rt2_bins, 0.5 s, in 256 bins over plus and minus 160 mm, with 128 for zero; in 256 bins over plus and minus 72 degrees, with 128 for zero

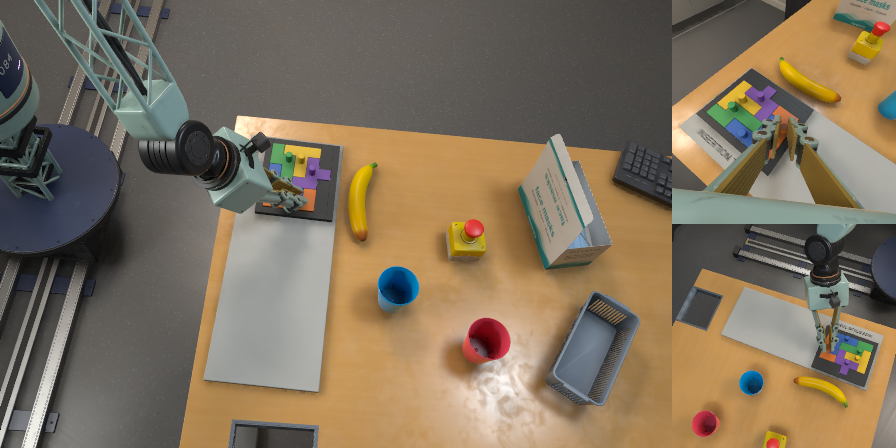R 852 -339 51, 51 27 -81, 47 -88 0, 14. Camera 892 -927 1057, 4 47 -88, 100 6 8

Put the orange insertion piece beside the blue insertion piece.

0 128 128 128 128 128 128 218
